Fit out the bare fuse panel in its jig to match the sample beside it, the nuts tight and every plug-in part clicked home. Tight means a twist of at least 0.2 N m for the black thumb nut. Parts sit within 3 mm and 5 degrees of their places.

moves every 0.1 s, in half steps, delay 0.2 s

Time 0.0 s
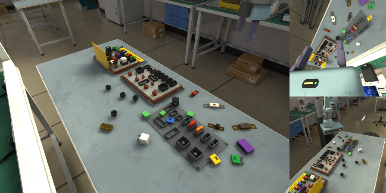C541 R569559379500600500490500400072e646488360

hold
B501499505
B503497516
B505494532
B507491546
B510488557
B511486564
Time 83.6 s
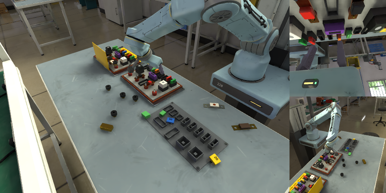C541 R501616440528590533424500565059e546532387

R561506438474432511500
R564506436472432505500
R564508436470432502500
R566506435471432499500
R566504435472432495500
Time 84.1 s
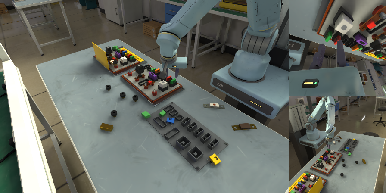C541 R519617422500599517400499505032e568508392

R569504436473432492500
R569506438475432487500
R572506435476430484500
R573506437476432480500
R575504440479430476500
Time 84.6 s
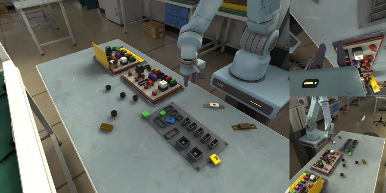C541 R538619405505600492418500443032e574496410

R575506440485430474500
R572508444487432475500
R562520452490442476500
R548532465494456481500
R527536478499474487500
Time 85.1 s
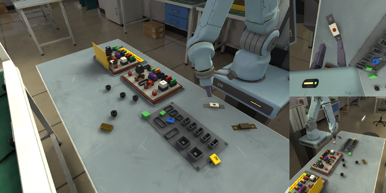C541 R558621388533594488469499405032e571498411

R510530494
R500518500
hold
hold
hold
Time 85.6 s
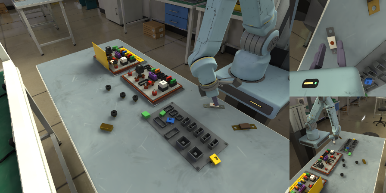C541 R563628385542591494485500401032e564504404

R502514504498502501500
R503526507
R500528506500502500500
R501524502500502500468
R502514504
R500504506
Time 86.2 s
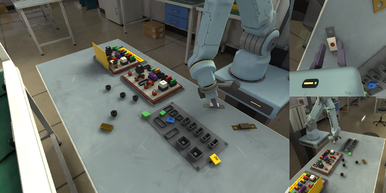C541 R563632386541591492483499401032e560507403

R500500504
hold
hold
hold
hold
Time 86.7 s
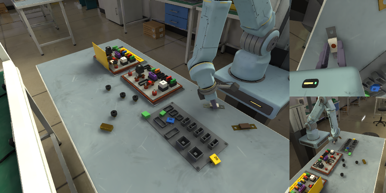C541 R563634386541591492483499401021e558509403

R498484501500498500500
R492468506500490500500
R470460517500466500500
R444462528500440500500
R430470536502426499500
R424474541502418499500
